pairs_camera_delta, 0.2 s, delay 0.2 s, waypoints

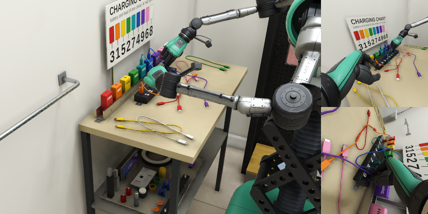R 30 -187 1725, -49 63 60, -40 45 -80, 0, tips 15 41 125, 16 53 126, 6 44 73, -10 40 65, -21 39 59. L 16 -72 1297, 16 39 91, 52 75 -41, 14, tips 15 -26 125, 15 -68 125, 6 -44 74, -10 -40 66, -22 -39 60. Base. Camera 744, 4 -87 -50

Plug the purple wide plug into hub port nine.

R: position x=-3 y=-9 z=-4 thumb thumb_x=+2 thumb_y=+20 thumb_z=-8 index index_x=+3 index_y=-19 index_z=-8 middle middle_x=+0 middle_y=+0 middle_z=-4 ring ring_x=+0 ring_y=+0 ring_z=-4 little little_x=+1 little_y=+0 little_z=-3 | L: position x=+0 y=+0 z=+0 rotation rx=+0.2 ry=+0.1 rz=-0.5 grip=+1 thumb thumb_x=+0 thumb_y=+0 thumb_z=+0 index index_x=+0 index_y=+1 index_z=+0 middle middle_x=+0 middle_y=+0 middle_z=+0 ring ring_x=+0 ring_y=+0 ring_z=-1 little little_x=+0 little_y=+0 little_z=+1 | base forward=+0 left=+0 turn_left=+0.0
